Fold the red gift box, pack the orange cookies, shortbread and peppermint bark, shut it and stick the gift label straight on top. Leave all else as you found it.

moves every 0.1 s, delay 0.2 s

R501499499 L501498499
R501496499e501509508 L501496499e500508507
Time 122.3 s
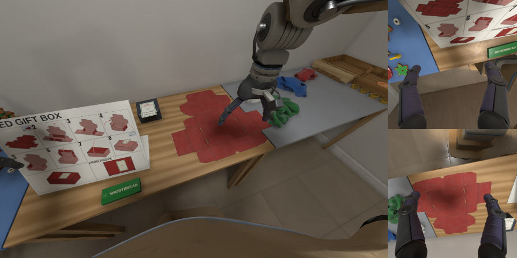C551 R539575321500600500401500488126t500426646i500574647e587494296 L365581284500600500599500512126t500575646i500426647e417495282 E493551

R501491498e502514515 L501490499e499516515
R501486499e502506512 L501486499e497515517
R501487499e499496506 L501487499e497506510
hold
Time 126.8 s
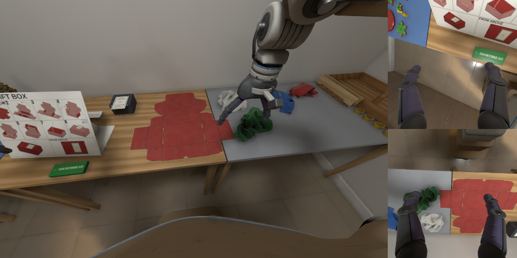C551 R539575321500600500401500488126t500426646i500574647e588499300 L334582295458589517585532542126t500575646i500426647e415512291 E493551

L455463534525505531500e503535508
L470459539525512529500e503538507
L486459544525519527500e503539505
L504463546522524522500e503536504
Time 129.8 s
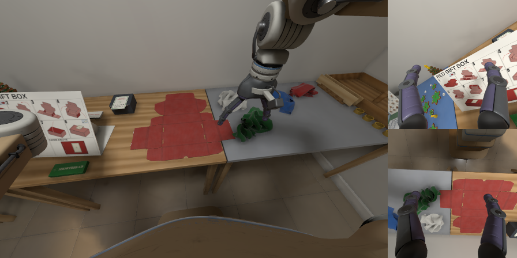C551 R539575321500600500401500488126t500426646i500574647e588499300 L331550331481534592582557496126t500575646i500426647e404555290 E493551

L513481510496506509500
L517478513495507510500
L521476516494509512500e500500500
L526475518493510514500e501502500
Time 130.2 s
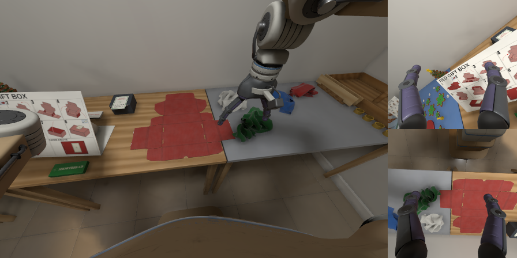C551 R539575321500600500401500488126t500426646i500574647e588499300 L335545334483536592577563489126t500575646i500426647e404554290 E493551

L531474521491511517500e500500500
L534475523491511518500e502498501
L538476527490511519500
L542478530490510519500
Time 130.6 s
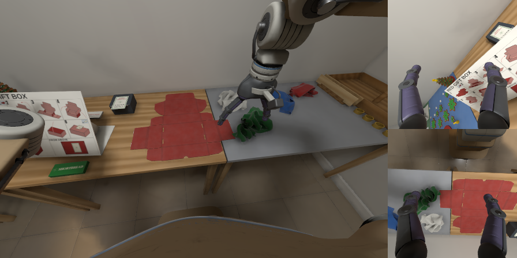C551 R539575321500600500401500488126t500426646i500574647e588499300 L345536342487543589560575472126t500575646i500426647e404554290 E493551

L544480533491508521500
L546482538492507522500
L548487541493505523500
L550491544494504523500
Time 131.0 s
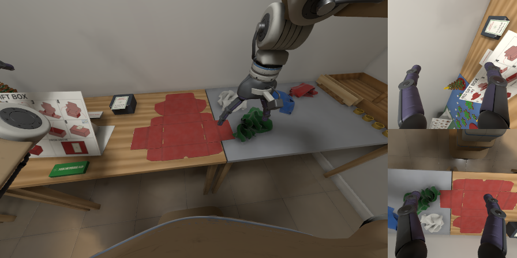C551 R539575321500600500401500488126t500426646i500574647e588500300 L361528354485553584533582454126t500575646i500426647e405552291 E493551

L551498544495505524500
L552506542496505524500
L553516540496505524500
L549524536496506523500
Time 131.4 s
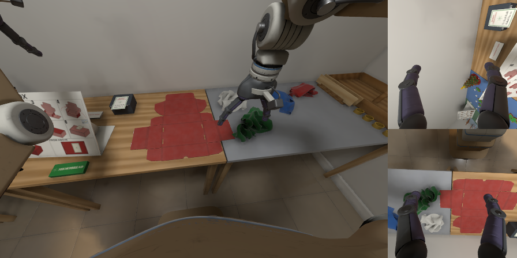C551 R539575321500600500401500488126t500426646i500574647e587499300 L380525372472555579503583444126t500575646i500426647e407551292 E493551

L545532533496507523500
L540540529496507523500
L533545524495506522500
L525549520495506520500
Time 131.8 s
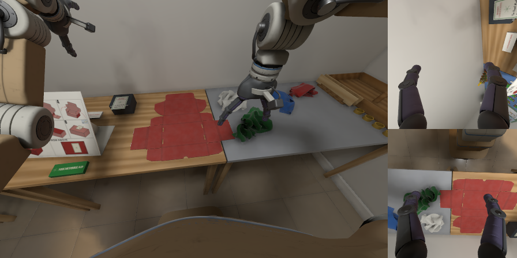C551 R539575321500600500401500488126t500426646i500574647e587499300 L400535388460549578471574439126t500575646i500426647e408550293 E493551

L517549515495506519500e504503501
L510550511495506518500e502502500
L503548508495506517500e502502500
L497545505495505515500e502504499
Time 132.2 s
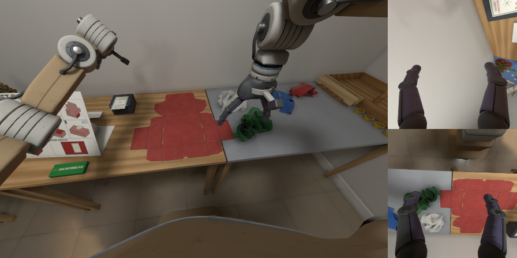C551 R539575321500600500401500488126t500426646i500574647e587499300 L410555397452541577447556437126t500575646i500426647e410552293 E493551

L492541501495504514500e502503500
L489537500495504513500e502502500
L487530499495503511500e503502500
L486526497496503510500e501503500
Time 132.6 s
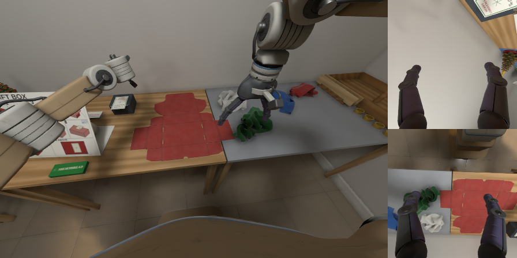C551 R539575321500600500401500488126t500426646i500574647e587499300 L410574400448535578432537437126t500575646i500426647e410553293 E493551

L487521496496502508500e502502500
L488516497497502506500e502501500
L491511497498501505500e504501501
L493507497498501504500
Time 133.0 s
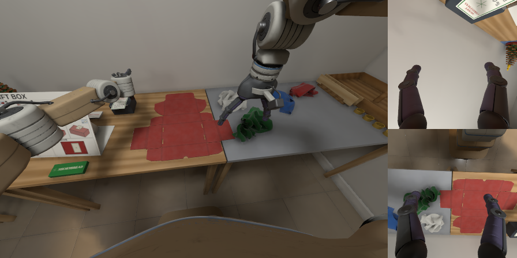C551 R539575321500600500401500488126t500426646i500574647e587499300 L404586400446531578425523438126t500575646i500426647e410554292 E493551

L497502497
hold
hold
hold
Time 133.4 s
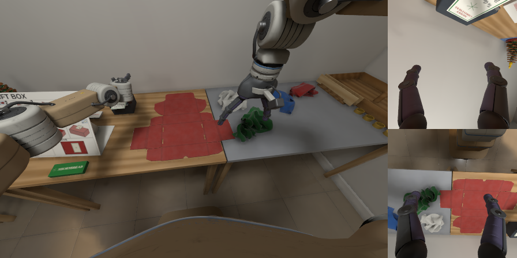C551 R539575321500600500401500488126t500426646i500574647e587499300 L401590400445530578423517439126t500575646i500426647e409554292 E493551

hold
hold
hold
L499499497
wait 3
R505508505503500500500t500508500i500492500e503500500 L504506494495504500500t500492500i500508500
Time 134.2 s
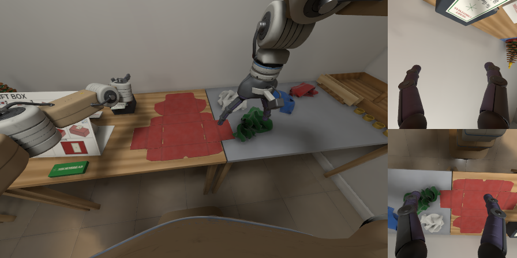C551 R539575321500600500401500488126t500426646i500574647e587499300 L401590399445530578423517439126t500575646i500426647e409554292 E493551

R509518512506500501500t500512500i500488500e506500498 L509515489490507499500t500488500i500512500
R513526518507500501500t500511500i500489500e508501498 L513523485487509499500t500489500i500511500
R515529521507500501500t500509499i500490499e508508502 L515527483487510498500t500491500i500511500
R516532524507500501500t500506500i500489500e510515506 L516529482487511498500t500493500i500511500
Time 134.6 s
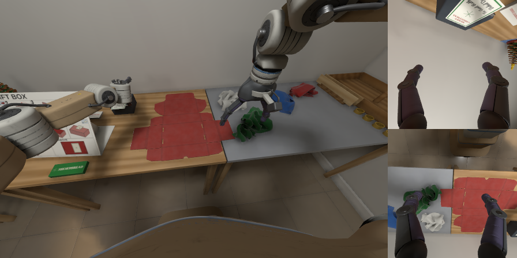C551 R540579323500600503401500488117t500433647i500567647e589499299 L403593398449536578420514442118t500567646i500433647e407555291 E493551

R516533524507500501500t500505500i500489500 L515531482487510498500i500511500
R516533524508500501500t500506500i500488500 L516531483488511499500t500495500i500511500
R517533524508500501500t500507500i500489500 L516531482488511499500t500494500i500511500
R516532523508500501500t500508500i500489500 L516529482488511498500t500493500i500511500
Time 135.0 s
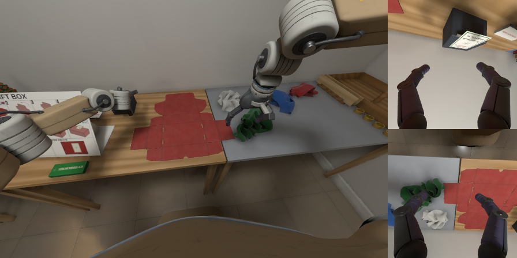C551 R546592333499599512401500488095t500442646i500554647e592504301 L409606391461551577413506452094t500557646i500446647e402558288 E493551

R516532523508500501500t500508500i500488500 L516530482488512498500t500492500i500511500
R516533523508500501500t500508500i500488500 L515530483489512498500t500492500i500512500
R513532521508500501500t500508500i500488500 L514529483489512498500t500492500i500512500
R510531517508500501500t500508500i500489500e507530505 L513525485490512497500t500492500i500512500
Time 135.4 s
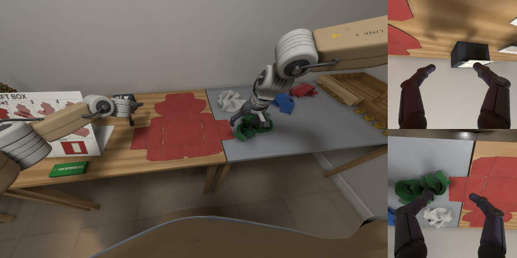C551 R553606344498598522401500488073t500451646i500541647e597514304 L416620384474564573406500466074t500550646i500459647e400561286 E493551

R506529514507500501500t500508500i500495500 L511522486490513497500t500492500i500506500
R502525510505500501500t500512500i500495500 L509518489493509498500t500489500i500505500
R500519506504500501500t500512500 L508514490496505499500t500488500
R499510502t500503499i500493498 L505508494t500497499i500506499
